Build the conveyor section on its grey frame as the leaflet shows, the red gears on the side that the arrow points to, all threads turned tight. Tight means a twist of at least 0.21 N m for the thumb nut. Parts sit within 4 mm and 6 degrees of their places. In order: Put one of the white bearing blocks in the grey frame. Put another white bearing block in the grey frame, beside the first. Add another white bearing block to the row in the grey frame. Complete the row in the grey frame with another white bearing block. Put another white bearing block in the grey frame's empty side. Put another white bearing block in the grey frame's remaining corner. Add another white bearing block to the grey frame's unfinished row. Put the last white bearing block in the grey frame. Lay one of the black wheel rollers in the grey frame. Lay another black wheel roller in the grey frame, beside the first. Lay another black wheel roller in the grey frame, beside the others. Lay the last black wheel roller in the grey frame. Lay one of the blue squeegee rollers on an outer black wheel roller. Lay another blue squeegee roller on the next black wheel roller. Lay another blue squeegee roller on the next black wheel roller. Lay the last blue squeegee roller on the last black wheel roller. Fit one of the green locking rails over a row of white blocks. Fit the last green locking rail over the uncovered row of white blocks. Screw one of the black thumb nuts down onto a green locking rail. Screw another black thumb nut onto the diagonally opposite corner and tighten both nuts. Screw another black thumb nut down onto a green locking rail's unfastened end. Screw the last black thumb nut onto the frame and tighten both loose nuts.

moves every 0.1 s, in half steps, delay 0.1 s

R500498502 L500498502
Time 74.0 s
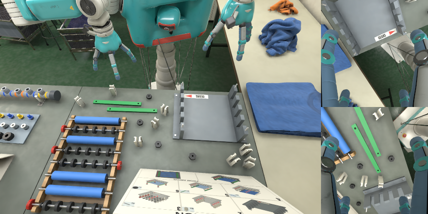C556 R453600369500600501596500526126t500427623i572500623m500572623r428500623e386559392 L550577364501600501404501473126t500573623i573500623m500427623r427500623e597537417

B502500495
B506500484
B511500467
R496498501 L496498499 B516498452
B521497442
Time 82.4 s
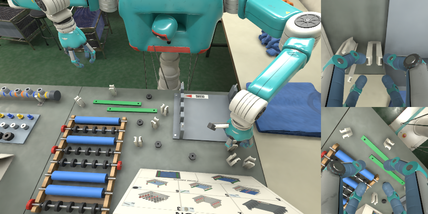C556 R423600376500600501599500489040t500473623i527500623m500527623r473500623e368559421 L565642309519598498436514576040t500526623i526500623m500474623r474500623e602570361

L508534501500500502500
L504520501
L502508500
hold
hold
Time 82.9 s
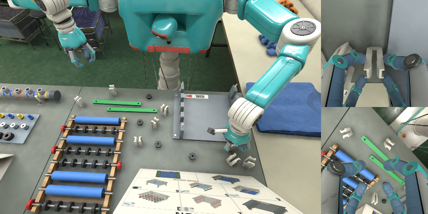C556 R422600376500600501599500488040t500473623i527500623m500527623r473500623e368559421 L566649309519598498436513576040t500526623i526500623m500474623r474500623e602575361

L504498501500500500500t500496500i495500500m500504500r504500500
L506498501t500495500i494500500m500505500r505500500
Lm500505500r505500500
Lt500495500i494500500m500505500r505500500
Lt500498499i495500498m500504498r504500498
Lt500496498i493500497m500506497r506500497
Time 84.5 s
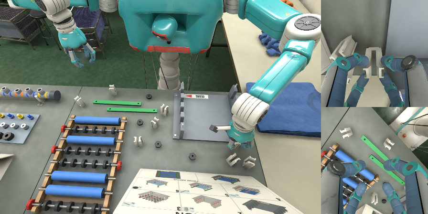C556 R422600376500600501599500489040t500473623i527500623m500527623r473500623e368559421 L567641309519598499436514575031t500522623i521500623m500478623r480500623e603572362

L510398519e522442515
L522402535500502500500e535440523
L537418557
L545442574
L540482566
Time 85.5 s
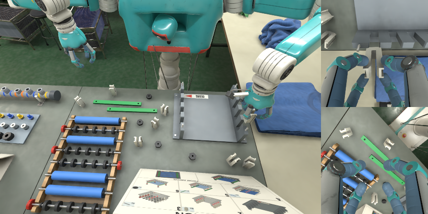C556 R423600376500600501599500489040t500473623i527500623m500527623r473500623e368559421 L578623327519598498437513577031t500522623i521500623m500478623r479500623e622558373

hold
hold
L498502502499504504500
L498508502501508508500
L500512502501506508500
L500516502
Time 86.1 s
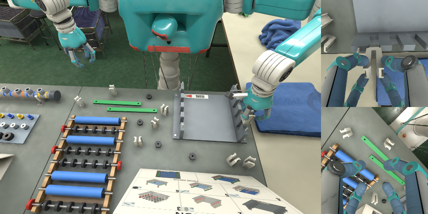C556 R422600376500600501599500489040t500473623i527500623m500527623r473500623e368559421 L577624327516599498439511579031t500522623i521500623m500478623r479500623e623559374

L500524502
L500532502
L502536500
L502540500
L500538502
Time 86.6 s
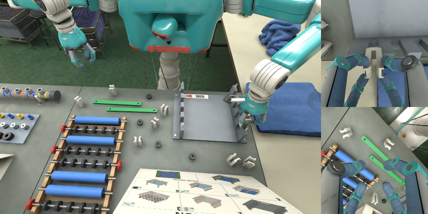C556 R422600376500600501599500488040t500473623i527500623m500527623r473500623e368559421 L577632327514599498440510579031t500522623i521500623m500478623r479500623e623563373

L500532502
L500522502
L500516502
L500508502
hold
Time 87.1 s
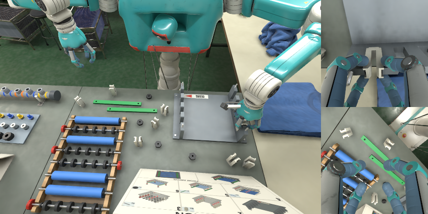C556 R422600376500600501599500488040t500473623i527500623m500527623r473500623e368559421 L577641327514599498440510579031t500522623i521500623m500477623r479500623e622567372

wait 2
Lt500498499i498500499m500502499r502500499
L500494500t500501500i499500500m500501500r501500500
Lt500502500i501500500m500498500r498500500
L500490502t500503500i503500500m500497500r497500500
L500468500t500504500i504500500m500496500r496500500
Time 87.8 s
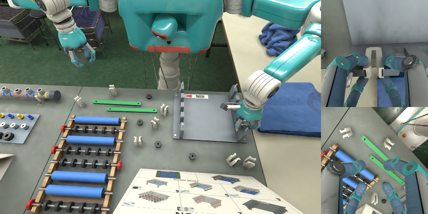C556 R422600376500600501599500488040t500473623i527500623m500527623r473500623e368559421 L577641327514599498440510579034t500524623i523500624m500476623r478500623e622567372

L501444492500502500500t500503500e499470504
L501442458501514504500i503500500r496500500
L502454420503526508500
L503472398505532511500
L502484391505534511500
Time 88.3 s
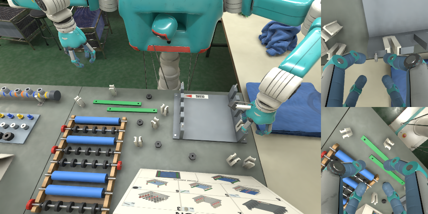C556 R423600376500600501599500489040t500473623i527500623m500527623r473500623e368559421 L578629314509600499450506586041t500527623i527500624m500473623r473500623e619563371

L501500399503532510500
L501514413501528510500
L503528444499518506500
L503538476498508502500
L503530492
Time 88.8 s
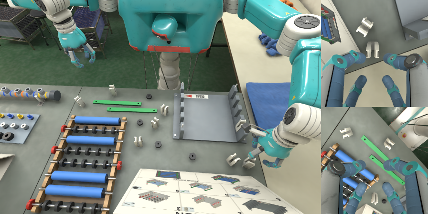C556 R422600375500600501599500488040t500473623i527500623m500527623r473500623e368559421 L578633292500600500471500596041t500527623i527500624m500473623r473500623e600571361

hold
hold
hold
L500516502
L500536502500502500500
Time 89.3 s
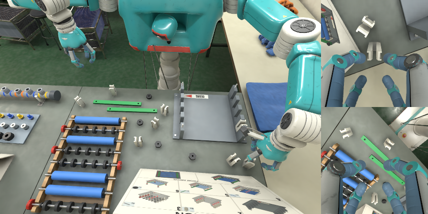C556 R422600376500600501599500488040t500473623i527500623m500527623r473500623e368559421 L578636292500600499472501596041t500527623i527500624m500473623r473500623e599574360

L499546504
L500544502
L500534502
L500522502
L500508502
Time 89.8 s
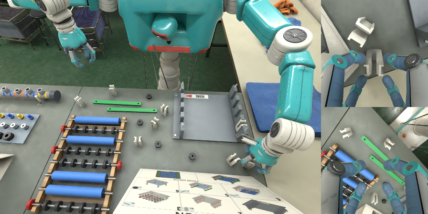C556 R422600376500600501599500488040t500473623i527500623m500527623r473500623e368559421 L578648292500600500473500596041t500527623i527500624m500473623r473500623e597580360

hold
hold
L500496500t500496500i495500500m500505500r505500500
L500496498t500495500i494500500
Lt500495500i494500500m500505500r506500500
Lt500495500i494500500m500506500r506500500
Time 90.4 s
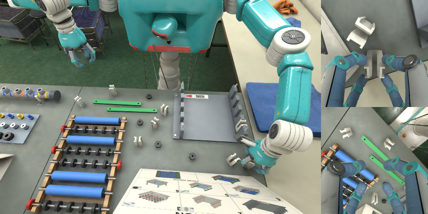C556 R422600376500600501599500489040t500473623i527500623m500527623r473500623e368559421 L578649291500600500473500596034t500523623i523500624m500476623r476500623e597581360

Lt500495500i494500500m500506500r506500500
Lt500498499i495500498m500504498r504500498
Lt500496498i492500496m500507497r507500497
Li493500496r507500496
Li494500497m500506497r506500497
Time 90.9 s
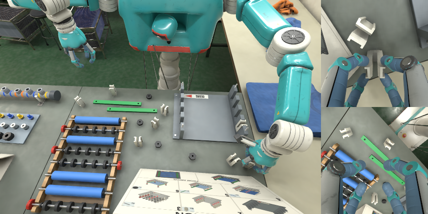C556 R422600376500600501599500488040t500473623i527500623m500527623r473500623e368559421 L578649291500600500473500596030t500522623i520500624m500478623r478500624e596581360

hold
hold
L502492502t500497498i495500498m500505498r505500498
L503470506500498502500
L508446515500496502500
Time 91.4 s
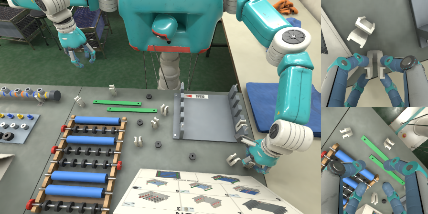C556 R422600375500600501599500488040t500473623i527500623m500527623r473500623e368559421 L578648292500600500473500596030t500521623i520500623m500478623r478500623e597581360

L524436535500490500500t500497499
L537438559502482500500
L544442578502478500500
L541446588500478500500
L526444596500476502500e583448563
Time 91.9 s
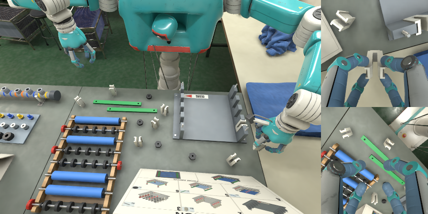C556 R423600375500600501599500489040t500473623i527500623m500527623r473500623e368559421 L586632306500600500459500591030t500522623i520500623m500478623r478500623e616570368

L505444599502474502500t500496499r506500498
L482446596502476500500
L464452590502478500500m500506498
L459468583502480500500
L465486570502484502500
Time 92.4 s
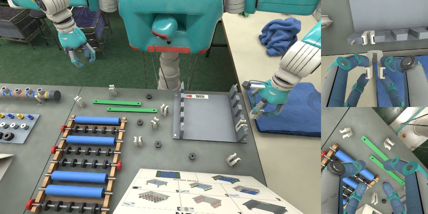C556 R422600376500600501599500488040t500473623i527500623m500527623r473500623e368559421 L583619331500600499440501580030t500521623i520500623m500478623r478500623e632558382

L479512542502492502500
L490528517
L495522505
L500506502
hold
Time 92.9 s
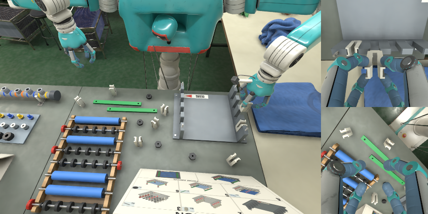C556 R422600375500600501599500489040t500473623i527500623m500527623r473500623e368559421 L579623339500600500436500577030t500521623i520500623m500478623r478500623e634558384

hold
L498506498
L498512498500500498500
L498514500
L500516500
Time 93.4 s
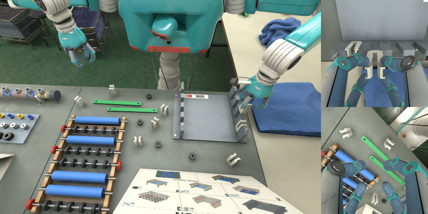C556 R422600376500600501599500488040t500473623i527500623m500527623r473500623e368559421 L578625339500600500436500577030t500521623i520500623m500478623r478500623e633559384

L502524502
L500532502
L500538502
L502540500m499505498r505500498
L500536502e497512494
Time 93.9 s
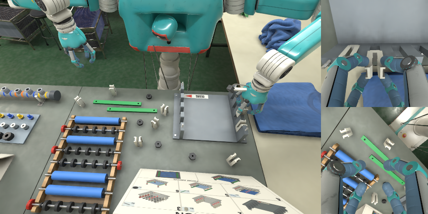C556 R422600376500600501599500488040t500473623i527500623m500527623r473500623e368559421 L579634339501600500436500577030t500521623i520500623m500478623r478500623e633562382

L500532502e495506493
L502524502e497506496
L502516502e502510500
L500506500
hold
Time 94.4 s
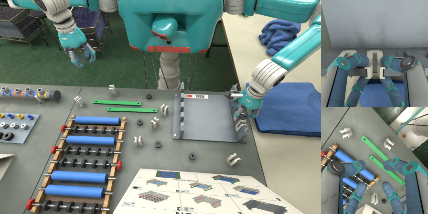C556 R422600376500600501599500489040t500473623i527500623m500527623r473500623e368559421 L579641339500600500436500577030t500521623i521500623m500478623r478500623e632565381

hold
L502498502
Lt500497499i496500499m499503499r504500499
L502496502t500499500i499500500m500501500r501500500
Lt500501500i501500500m500499500r499500500
L500496502t500502500i502500500m500498500r498500500
L500492502t500503500i503500500m500497500r497500500
L500468500t500504500i504500500m500496500r496500500
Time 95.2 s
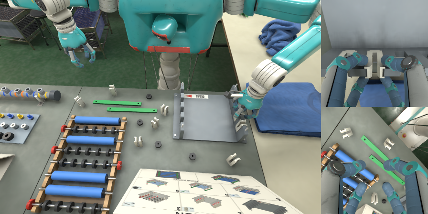C556 R422600376500600501599500488040t500473623i527500623m500527623r473500623e368559421 L579641339501600500436500577033t500523623i523500624m500477623r477500623e632565381

L497446494500498500500m500497500
L487444462500486500500i503500500
L475454428500472500500
L466470403500464500500i501500499m500499500
L463484394500460500500
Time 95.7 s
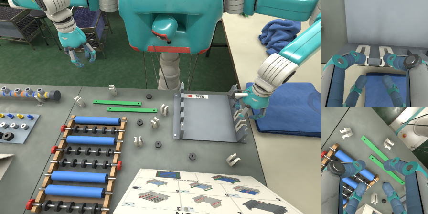C556 R423600376500600501599500488040t500473623i527500623m500527623r473500623e368559421 L576630330500600500428500569040t500527623i527500624m500474623r473500623e628563377

L463492392498458500500e411510440
L463496392498460500500
L468506405498464500500
L473522424498470500500
L486532454498482500500
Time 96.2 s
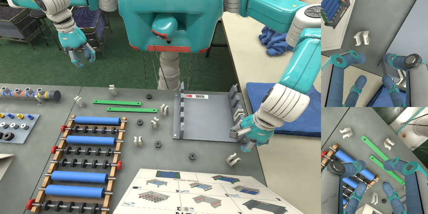C556 R422600376500600501599500488040t500473623i527500623m500527623r473500623e368558421 L566629301500600501408500538041t500527623i527500623m500473623r473500623e603567362

L494538481
L501524496
L502506500
hold
hold
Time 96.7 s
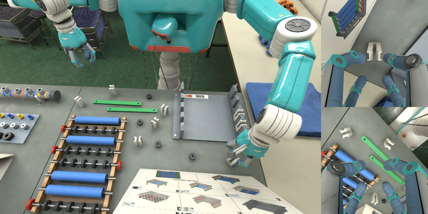C556 R422600376500600501599500489040t500473623i527500623m500527623r473500623e368558421 L564636295500600501405500531041t500527623i527500623m500473623r473500623e594572359

L500516502498500500500
L498534502
L498544502
L500542502
L500534502
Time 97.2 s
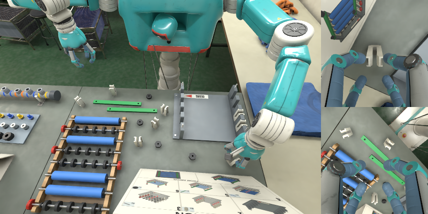C556 R422600375500600501599500488040t500473623i527500623m500527623r473500623e368558421 L564643295500600500405500531041t500527623i527500623m500473623r473500623e594576359

L502520500
L500510502
L500502502
hold
hold
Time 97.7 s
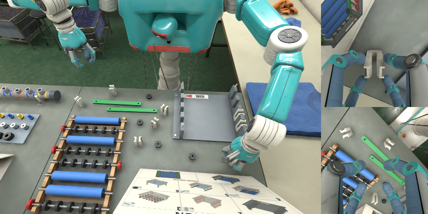C556 R422600376500600501599500488040t500473623i527500623m500527623r473500623e368558421 L564649295500600500405500531041t500527623i527500623m500473623r473500623e593579359

Lt500495500i497500500m500504500r504500500
Li496500500m500505500r505500500
Lt500494500r505500500
Lt500494500i496500500m500505500r505500500
Lt500494500i496500500m500505500r505500500
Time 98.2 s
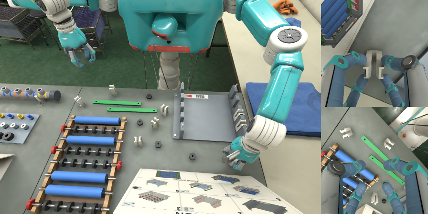C556 R422600376500600501599500488040t500473623i527500623m500527623r473500623e368558421 L564649295500600500405500531032t500522623i524500623m500477623r477500623e593579359

Lt500500499i496500500m500501500r501500500
Lt500497498i496500499m500505498r505500498
Lt500495498i495500498m500507497r508500497
L499492504r507500497
L499468510
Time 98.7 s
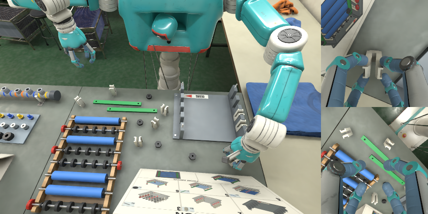C556 R422600376500600501599500488040t500473623i527500623m500527623r473500623e368558421 L564649295500600500405500531028t500520623i522500623m500478623r479500623e593579359

L497442522500504500500i495500498
L491436551500514500500
L488440579500522500500
L489446599500526500500
L492448612500528500500
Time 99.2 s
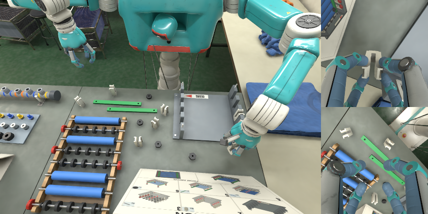C556 R422600375500600501599500489040t500473623i527500623m500527623r473500623e368558421 L562637305501600499408501540027t500518623i522500623m500478623r479500623e604570362

L505448616502530500500
L524446612502532500500
L547448607502532500500e575460562
L562452599502530500500e577460574
L567462589502528500500
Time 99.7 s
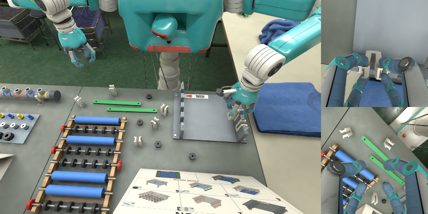C556 R422600376500600501599500489040t500473623i527500623m500527623r473500623e368559421 L566623335501600499423501564027t500518623i522500623m500478623r479500623e625558376

L563478577502522500500
L544506552502514500500
L521530523502506500500
L507526507
hold
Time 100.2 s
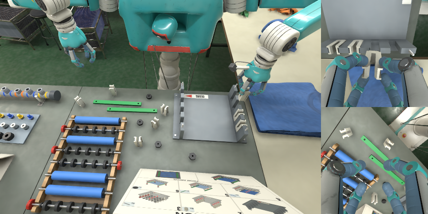C556 R423600376500600501599500488040t500473623i527500623m500527623r473500623e368559421 L579622352500600499435501576027t500518623i522500623m500478623r479500623e638555391

L500498502
hold
hold
Li495499498r506499498
L500500502498498500500i495499498r506499498
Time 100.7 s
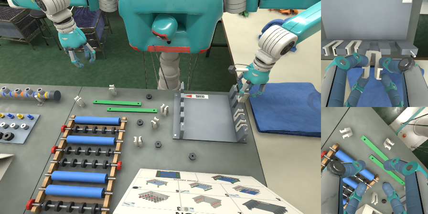C556 R422600376500600501599500489040t500473623i527500623m500527623r473500623e368559421 L580623352500600500435500576027t500518623i522500623m500478623r479500623e639556391

L499508504496488501500i495499498r506499498
L499514506496484501500i495499498r506499498
L499516506498490502500t500497499i495499498r506499498
L500518502i495499498r506499498
L500526502i495499498r506499498
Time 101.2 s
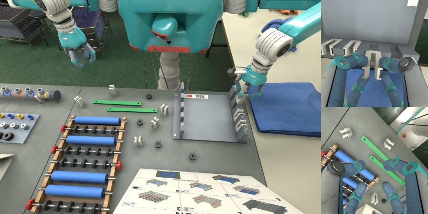C556 R422600376500600501599500488040t500473623i527500623m500527623r473500623e368559421 L579627352499600497429502571027t500519623i522500623m500479623r479500623e639557391

L500534502i495499498r506499498
L502538502i495499498r506499498
L502538500i495499498r506499498
L500536500i495499498r506499498
L500530502i495499498r506499498
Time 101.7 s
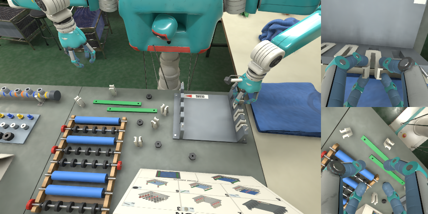C556 R422600376500600501599500488040t500473623i527500623m500527623r473500623e368559421 L580637352499600497429501571027t500519623i522500623m500479623r479500623e639561390

L502522502i495499498r506499498
L502514502i495499498r506499497
Li494499498r506499498
Li494499498r505499498
Li494499498r505499498
Li494499498r505499498
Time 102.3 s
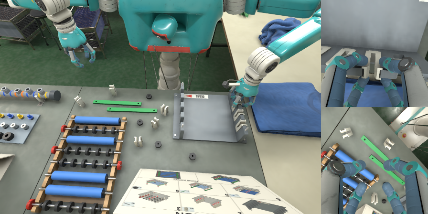C556 R422600376500600501599500488040t500473623i527500623m500527623r473500623e368559421 L580642352499600497429501571026t500519623i522500623m500479623r480500623e638564388

Lt500498499i496499499m500504499r503499499
Lt500499500i499500500m500501500r501500500
L500496500t500501500i501500500m500499500r499500500
Lt500503500i502500500m500497500r497500500
L500486502t500504500i504500500m500496500r496500500
L500458502t500508500i506500500m500494500r494500500e501476508
L488436500500496500500t500506500i506500500m500496500
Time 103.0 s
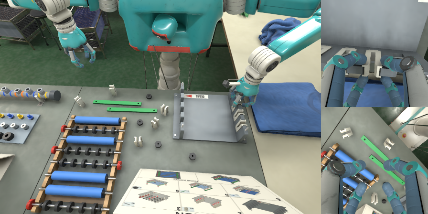C556 R423600376500600501599500489040t500473623i527500623m500527623r473500623e368559421 L580639352499600497429501571033t500522624i526500623m500476623r477500623e638563389

L457434503500488500500i502500500m500498500r497500500
L423450502502478500500i499500500
L395480503502466500500
L379504503502456500500i498500500e412508416
L374512504502452502500
